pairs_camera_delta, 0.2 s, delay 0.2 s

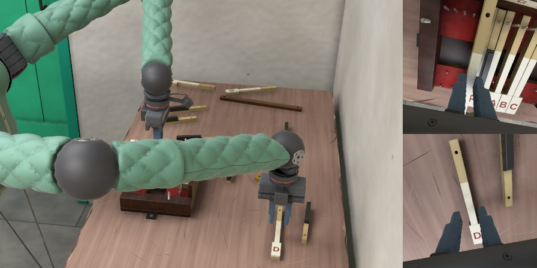R 195 212 1485, 0 85 53, 99 9 -14, 25. L -124 26 1706, -2 85 53, -15 52 -84, 11. Base. Camera 1024, 1 -85 -53

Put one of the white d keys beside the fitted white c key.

R: position x=-1 y=+24 z=+14 | L: position x=+0 y=+13 z=+9 grip=-4 | base forward=+0 left=+0 turn_left=+0.0
